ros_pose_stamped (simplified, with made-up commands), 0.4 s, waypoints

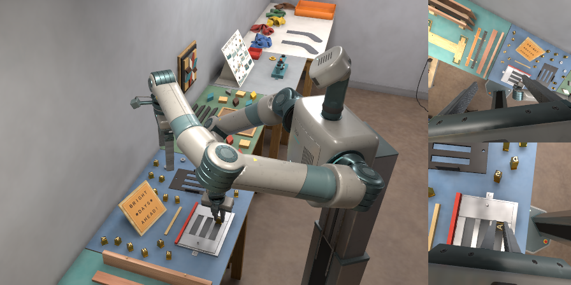R 324 -262 37, -16 -25 -96, -84 55 0, 19. L 569 -103 544, 0 0 -100, 0 -100 0, 128. Base. Camera 729 989 1359, -23 -79 -57, -96 26 3
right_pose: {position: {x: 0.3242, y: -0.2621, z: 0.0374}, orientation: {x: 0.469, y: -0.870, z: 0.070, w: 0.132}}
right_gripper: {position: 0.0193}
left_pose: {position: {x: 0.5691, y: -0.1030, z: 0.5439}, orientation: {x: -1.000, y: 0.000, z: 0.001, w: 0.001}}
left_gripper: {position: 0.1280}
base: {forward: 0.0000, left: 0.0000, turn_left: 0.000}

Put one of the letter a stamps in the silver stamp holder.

right_pose: {position: {x: 0.3243, y: -0.2616, z: 0.0372}, orientation: {x: 0.469, y: -0.870, z: 0.070, w: 0.132}}
right_gripper: {position: 0.0323}
left_pose: {position: {x: 0.5691, y: -0.1029, z: 0.5439}, orientation: {x: -1.000, y: 0.000, z: 0.001, w: 0.001}}
base: {forward: 0.0000, left: -0.0001, turn_left: 0.000}
